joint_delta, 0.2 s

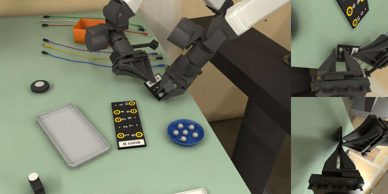R joints 12 53 74 50 30 -6, 449 -68 34, -16 86 -49, -25 45 86, 5. L joints 40 29 107 16 80 -98, 440 -5 24, 25 -44 -86, 57 -65 50, 26. Camera 777 644 563, -32 -73 -60, -93 38 3

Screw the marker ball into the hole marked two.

R500500500500500500495 L501521446527500710500
